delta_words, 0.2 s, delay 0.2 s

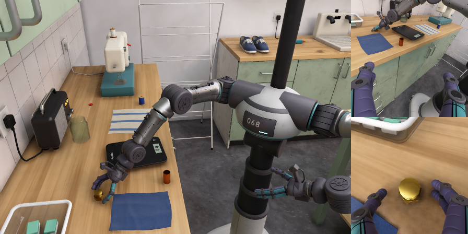R -239 654 624, -61 64 -46, -61 0 80, 57, tips 0 -35 96, 8 33 97, -8 33 97. L 242 508 528, -72 36 60, 61 -10 79, 83, tips 0 50 96, 8 -49 97, -8 -49 97. Camera 671, 0 51 86, 100 0 0

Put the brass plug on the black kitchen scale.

R right 0 tipaway 0 close 16t500510500i500487498m500487498 L right 0
